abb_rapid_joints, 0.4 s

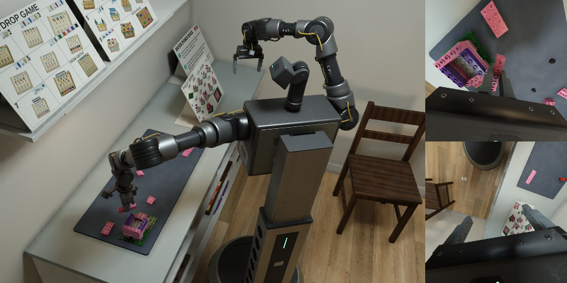R joints 155 -14 -132 84 -26 67 -155, 453 61 1298, 0 0 -100, 0 100 0, 110. L joints 65 124 -110 107 -47 2 -8, 45 681 899, 0 0 -100, 98 19 0, 15. Torso joints 787. Base. Camera -1102 649 2266, 73 -21 -66, -22 -97 6
T_ROB_R: MoveAbsJ [154.6,-14.1,-132.4,83.7,-25.6,67.1,-155.3], vmax, fine, tool0;
T_ROB_R: g_MoveTo 110.0;
T_ROB_L: MoveAbsJ [65.3,123.9,-110.1,107.3,-47.4,1.9,-7.6], vmax, fine, tool0;
T_ROB_L: g_MoveTo 14.6;
Set_torso [787.3];
Set_base [0.0,0.0,0.0];

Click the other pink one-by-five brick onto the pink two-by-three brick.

T_ROB_R: MoveAbsJ [154.7,-14.0,-132.4,83.7,-25.6,67.2,-155.4], vmax, fine, tool0;
T_ROB_L: MoveAbsJ [63.0,127.3,-109.7,113.2,-46.0,0.0,-24.2], vmax, fine, tool0;
T_ROB_L: g_MoveTo 0.0;
Set_torso [786.5];
